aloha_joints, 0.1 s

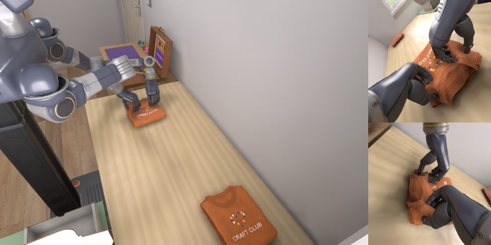R joints -38 83 -124 60 69 -80 132, 386 178 22, 0 0 -100, 92 -39 0, 32, tips 15 19 125, 21 65 126, 4 67 126, -12 63 122, -28 62 109. L joints 37 51 -61 56 80 -91 -94, 504 187 22, 0 -1 -100, 24 97 -1, 31, tips 15 -22 125, 21 -70 126, 4 -67 126, -12 -60 122, -28 -65 109. Torso joints 561. Base. Camera 198 -840 828, 35 65 -68, 90 -44 4
[0.643, 0.887, -1.063, 0.985, 1.397, -1.581, -1.645, 0.33, 0.015, -0.022, 0.125, 0.021, -0.070, 0.126, 0.004, -0.067, 0.126, -0.012, -0.060, 0.122, -0.028, -0.065, 0.109, -0.664, 1.446, -2.159, 1.053, 1.211, -1.391, 2.312, 0.33, 0.015, 0.019, 0.125, 0.021, 0.065, 0.126, 0.004, 0.067, 0.126, -0.012, 0.063, 0.122, -0.028, 0.062, 0.109, 0.561, 0.000, 0.000, 0.000]

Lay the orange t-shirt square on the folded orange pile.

[0.641, 0.883, -1.066, 0.978, 1.391, -1.576, -1.648, 0.19, 0.015, -0.031, 0.125, 0.021, -0.064, 0.125, 0.004, -0.062, 0.125, -0.012, -0.054, 0.121, -0.028, -0.060, 0.109, -0.663, 1.439, -2.161, 1.044, 1.210, -1.386, 2.307, 0.19, 0.015, 0.028, 0.124, 0.021, 0.059, 0.125, 0.004, 0.060, 0.125, -0.013, 0.057, 0.122, -0.028, 0.057, 0.109, 0.561, 0.000, 0.000, 0.000]
